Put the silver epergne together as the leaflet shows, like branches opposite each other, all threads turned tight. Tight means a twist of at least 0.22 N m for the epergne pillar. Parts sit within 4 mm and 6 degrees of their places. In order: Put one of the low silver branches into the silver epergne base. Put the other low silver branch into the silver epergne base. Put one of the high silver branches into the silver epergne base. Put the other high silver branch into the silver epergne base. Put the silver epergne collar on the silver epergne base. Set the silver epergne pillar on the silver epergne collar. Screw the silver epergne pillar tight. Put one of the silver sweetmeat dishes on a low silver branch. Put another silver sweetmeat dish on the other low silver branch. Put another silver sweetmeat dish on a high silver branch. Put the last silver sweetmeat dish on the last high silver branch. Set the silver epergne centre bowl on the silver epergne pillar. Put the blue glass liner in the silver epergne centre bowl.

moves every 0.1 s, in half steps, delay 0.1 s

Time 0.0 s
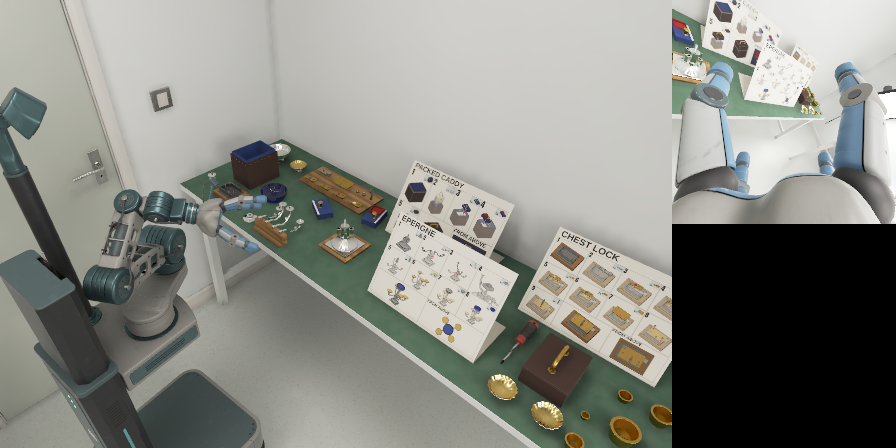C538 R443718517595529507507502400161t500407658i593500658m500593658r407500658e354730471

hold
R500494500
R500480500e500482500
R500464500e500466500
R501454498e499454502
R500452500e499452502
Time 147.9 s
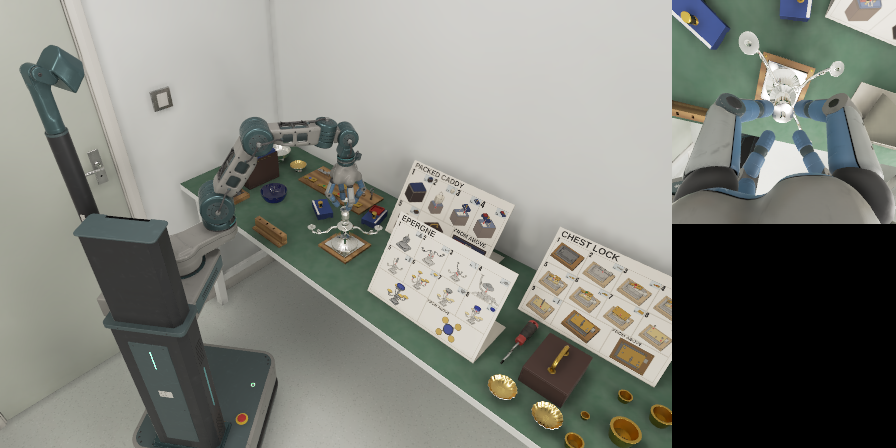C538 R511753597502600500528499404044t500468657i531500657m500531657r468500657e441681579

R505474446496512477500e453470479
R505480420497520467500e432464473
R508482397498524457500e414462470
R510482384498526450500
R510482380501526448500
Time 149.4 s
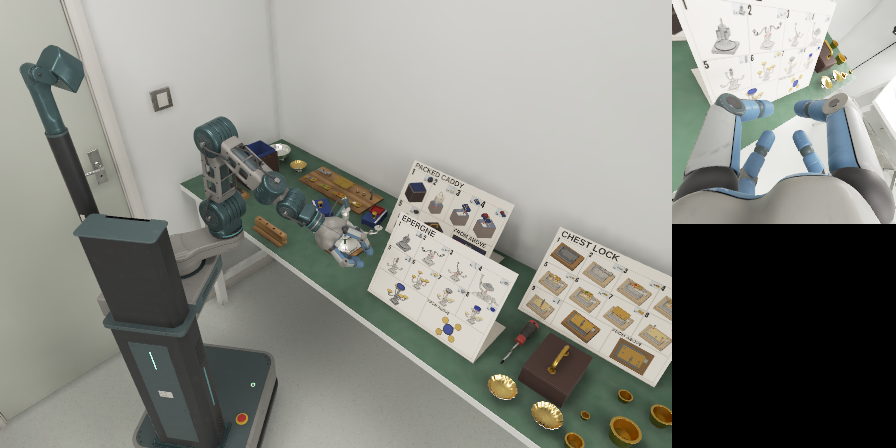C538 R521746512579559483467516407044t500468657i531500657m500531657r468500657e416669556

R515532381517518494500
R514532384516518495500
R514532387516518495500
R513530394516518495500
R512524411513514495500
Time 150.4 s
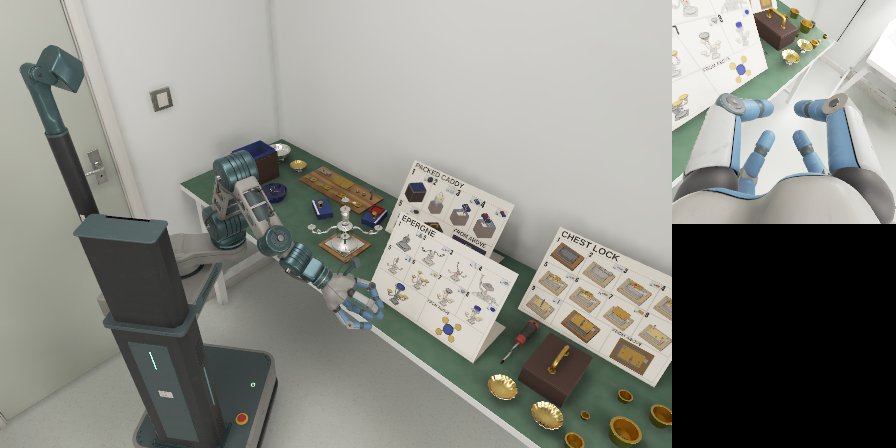C538 R526758468578557476449538423044t500468657i531500657m500531657r468500657e434676522

R500500500
B500500503
B500500513
B500500529
R502500503 B500500543
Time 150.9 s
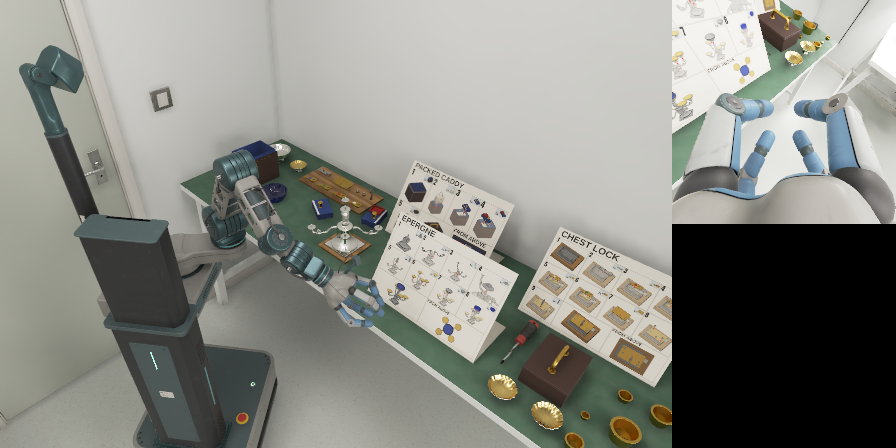C538 R527758472579557478451538421044t500468657i531500657m500531657r468500657e434676523

B500500554
R500500504 B500500563
B500500569
B500500571
B500500571
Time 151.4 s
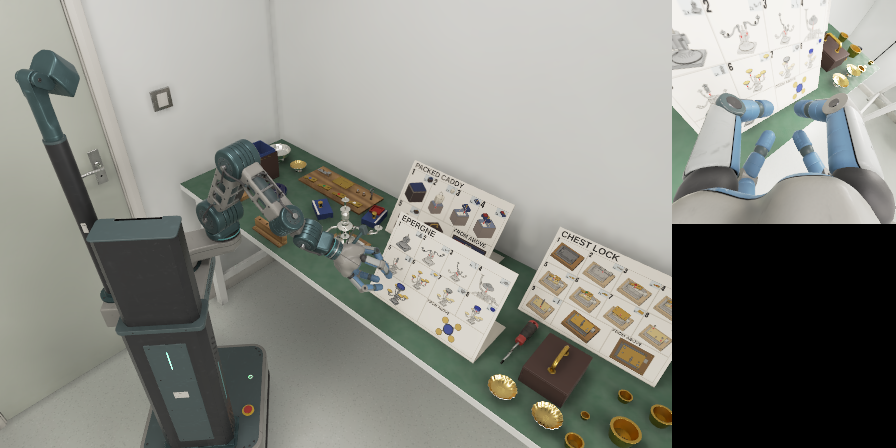C538 R535758510582557497470537412044t500468657i531500657m500531657r468500657e433676536

B500500568
R500498500 B500500562
B500500553
B500500541
R500500498 B500500527
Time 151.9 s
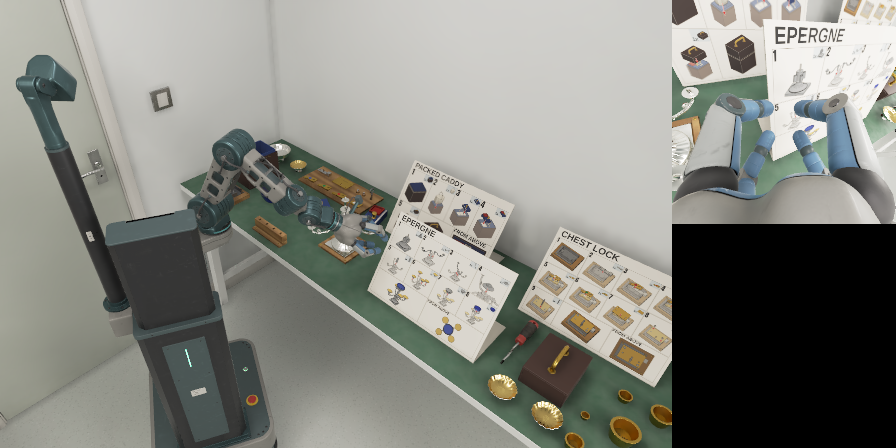C538 R534758549580557516491537408044t500468657i531500657m500531657r468500657e429676551

B500500513
R500500496 B497500503
R500500496 B491500499
B483500499
B474500499
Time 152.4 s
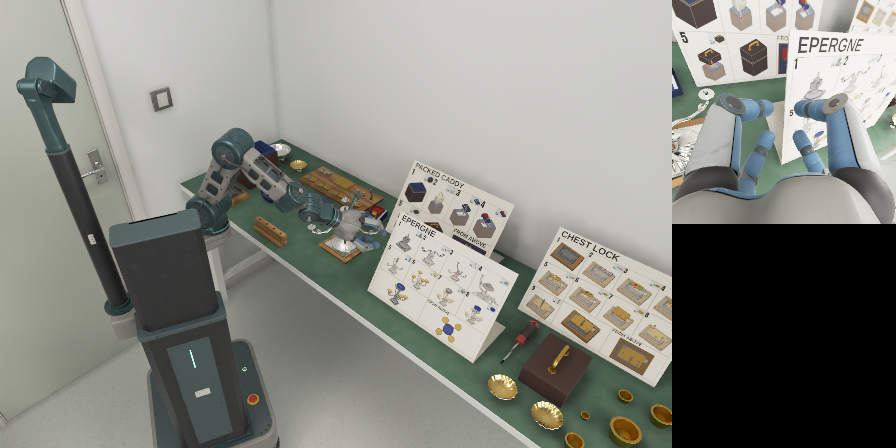C538 R534758552580557519495537407044t500468657i531500657m500531657r468500657e428676552

B466500499
B459500500
B453500500
B447500500
B442500500
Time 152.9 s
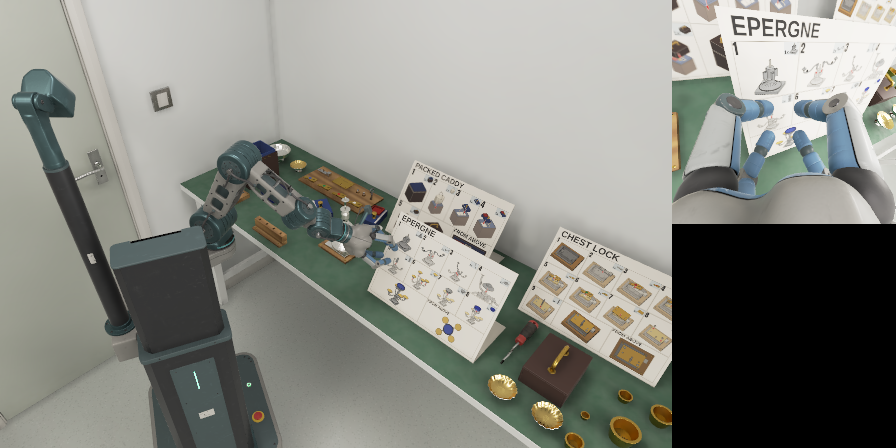C538 R542758531580557519495537407044t500468657i531500657m500531657r468500657e435676534

B438500501
B434500501
B432500501
B431500501
B431500500
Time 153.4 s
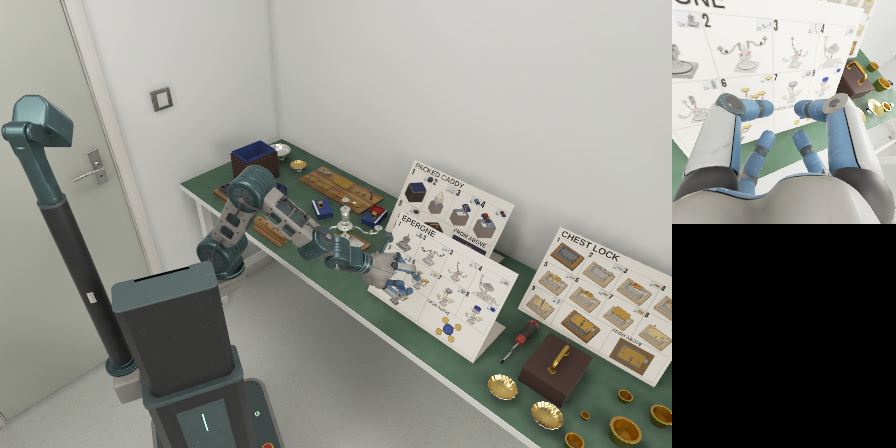C538 R555758498580557519495537407044t500468657i531500657m500531657r468500657e448676501

B433500500
B435500500
R500500502 B437500501
B441500501
B447500501
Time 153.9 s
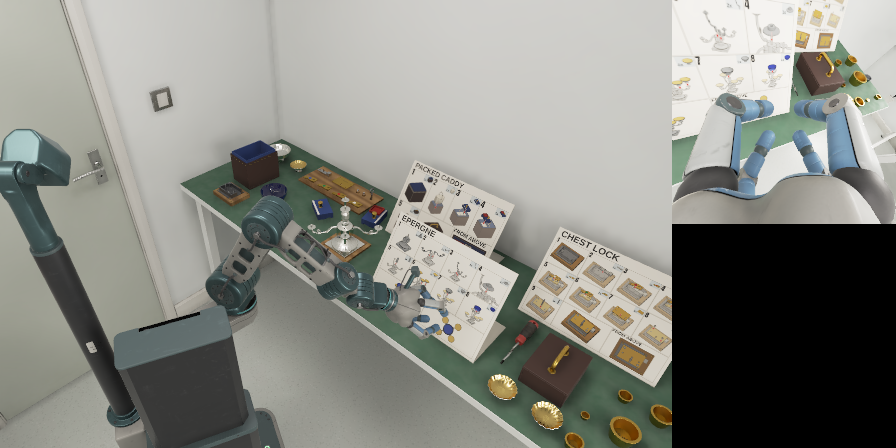C538 R569758464580557519495537407044t500468657i531500657m500531657r468500657e462676467

B453500500
B459500500
B465500500
B473500500
B482500500
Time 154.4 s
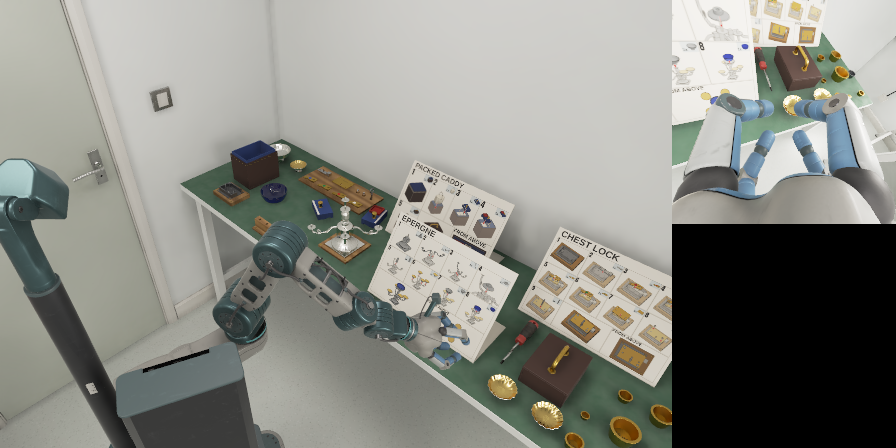C538 R578758442580557519495538407044t500468657i531500657m500531657r468500657e471676443

B490500500
hold
hold
hold
hold
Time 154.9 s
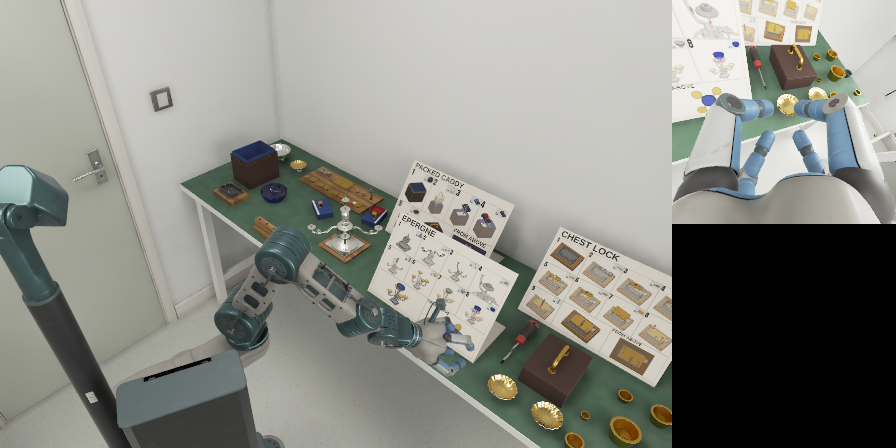C538 R579758439580557519495537407044t500468657i531500657m500531657r468500657e473676438

hold
hold
R512508492502502500500t500505500i496500500m500495500r504500500
R528518482504504502500r505500500
R550532468508504502500t500505500i496500500m500495500
R566544458512506502500t500505500i495500500m500495500r505500500
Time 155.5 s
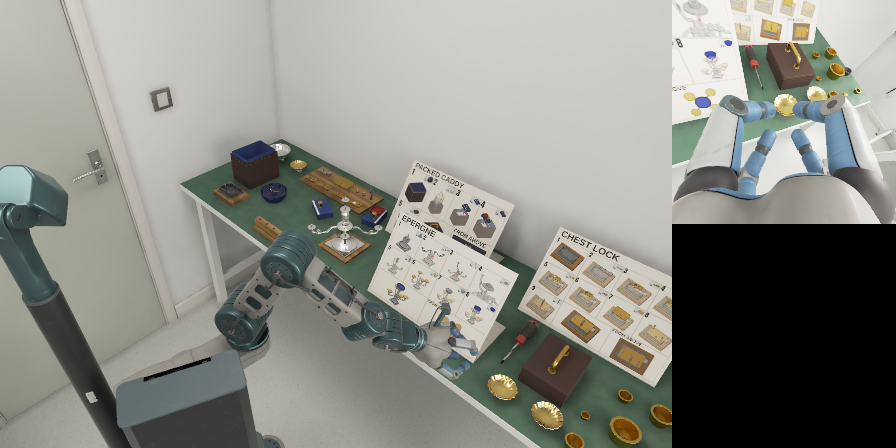C538 R583760437579558519493539408036t500473657i528500657m500527657r472500657e476678437

R578552447514508504500t500501500i499500500m500499500r501500500
R584554443514510504500t500507497i490500496m500490496r510500496
R588556441516510502500t500501500i498500500m500499500r502500500
R586556443516510502500t500506498i492500497m500492497r508500497
R582554445514510502500t500509496i487500494m500486493r513500494
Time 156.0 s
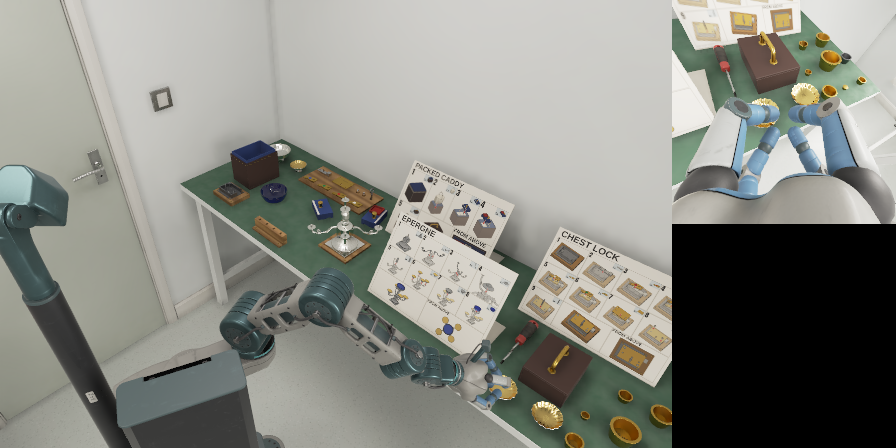C538 R604775422579558520485551415024t500478656i522500656m500521656r478500656e496693423

R572548451512508502500t500498501i502500502m500503502r498500502
R554536462510506502500m500507503
R536522474506504500500
R518510488
R506504496502502498500r498500500
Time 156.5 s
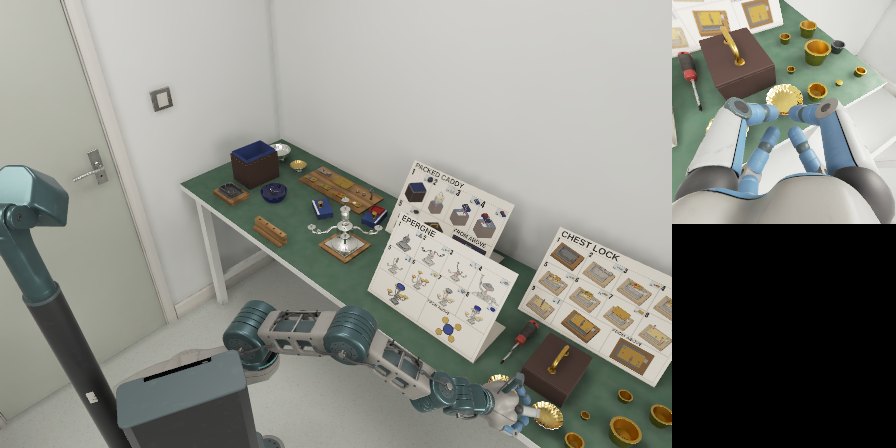C538 R619785412579558521479557421026t500477657i522500657m500522657r478500657e508710413

Ri501500500
hold
R502502502
R508514504
R518532506
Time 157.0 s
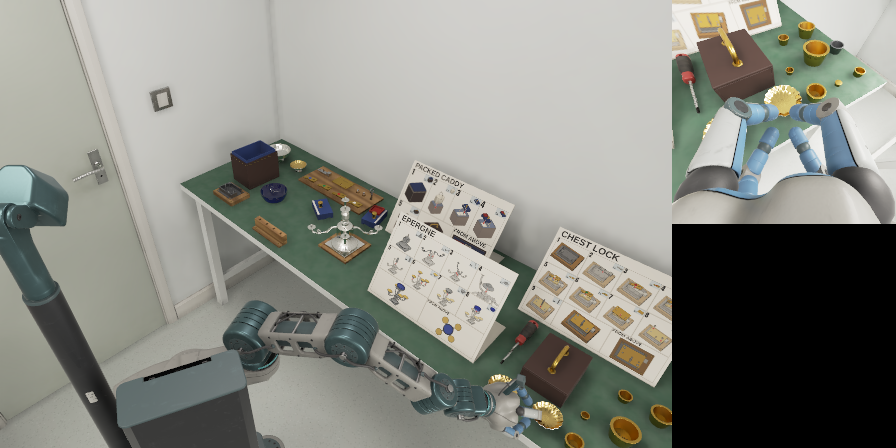C538 R620785412579557521479558421027t500477657i524500658m500523657r477500657e509712412

R528550508
R534558510
R532550510
R530536508
R526524506
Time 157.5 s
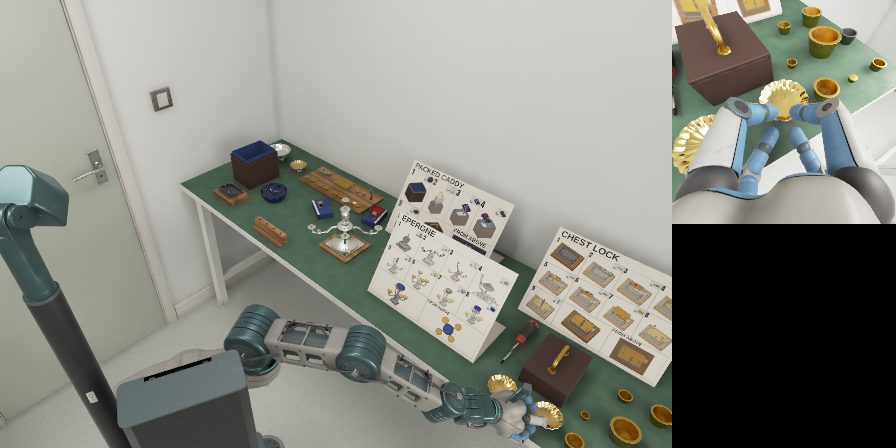C538 R628798415579557521479558421027t500477657i524500658m500523657r476500657e515725411

R522516506
R512508504
hold
R500500500
hold
hold
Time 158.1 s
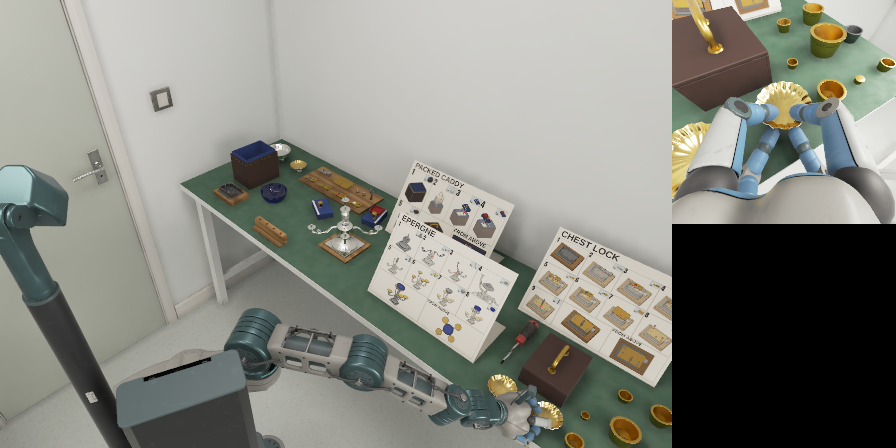C538 R631801416579557521479558421027t500477657i524500658m500523657r477500657e517733411

Rt500505500i495500500m500496500r504500500
hold
Rt500505500i495500500r504500500
Rt500505500i495500500m500496500r504500500
Rt500505500i495500500m500496500r504500500
Rt500505500i495500500m500496500r504500500
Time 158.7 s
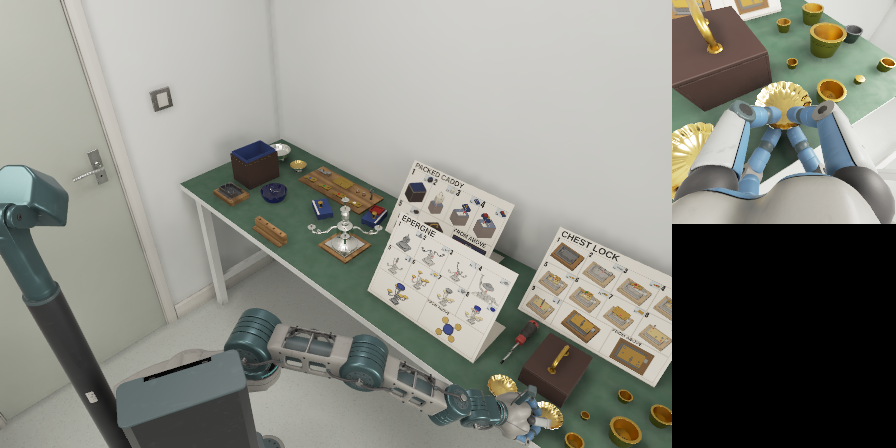C538 R631801416579557521479558421017t500483658i518500658m500519657r481500657e517733411

Rt500505500i494500500m500496500r504500500
Rt500505500i494500500m500496501r504500501
Rt500500499i494500499m500498500r499500500
R500500500t500502499i497500498r502500499
Rt500506497i491500495m500492495r509500495
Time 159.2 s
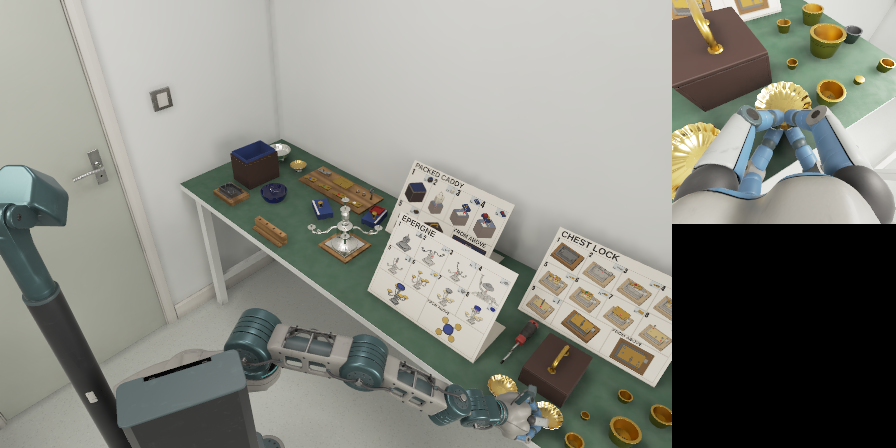C538 R631801416579557521479558421008t500488658i513500659m500515658r485500658e517733411

Rt500511495i485500491m500485492r516500492
R500496500t500513493i481500488m500482489r519500489
R500480500i481500489r518500490
R498460500m500483490
R488438502
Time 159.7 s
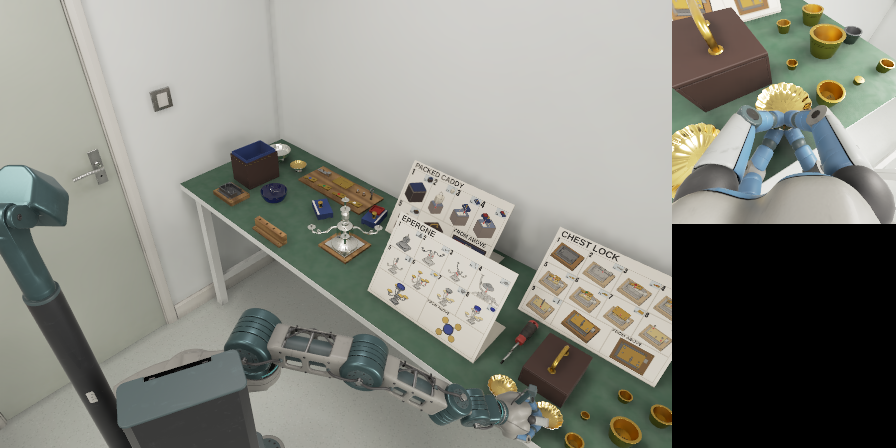C538 R632799416579557521479558421004t500490657i511500657m500513657r487500657e516732411

R476424502
R458412504
R442406504
R432402504
R428402505
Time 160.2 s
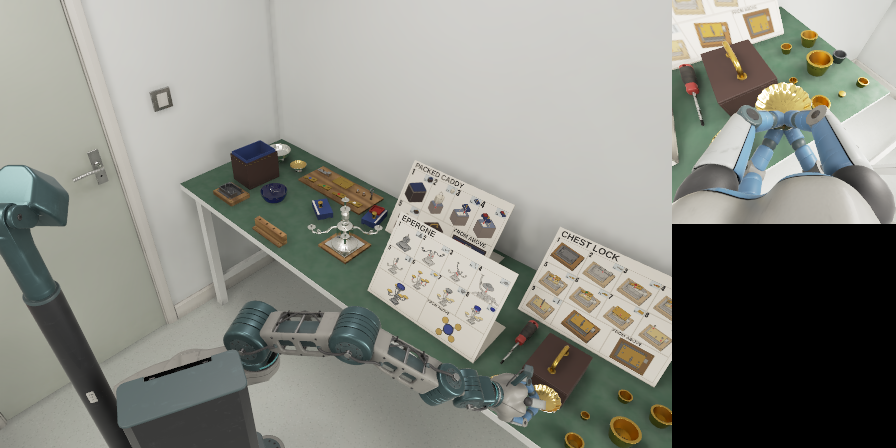C538 R623779416580557521479558421004t500490657i511500657m500513657r487500657e509710415

R428400505
R428400505
R428402509500498502500
R426406513
R420412523500494502500
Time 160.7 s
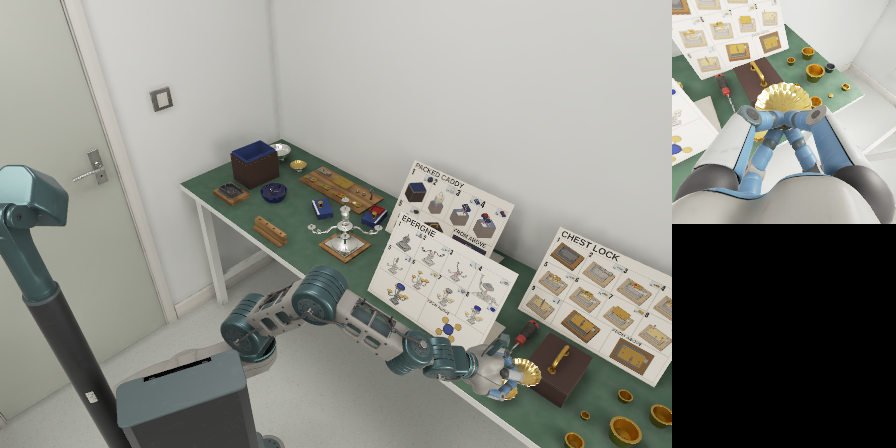C538 R604753418580557521480558421004t500490657i511500657m500513657r487500657e491687422

R414420535500492502500
R412434549500490504500
R410448561500486504500
R410464571500482504500
R413476581500482504500
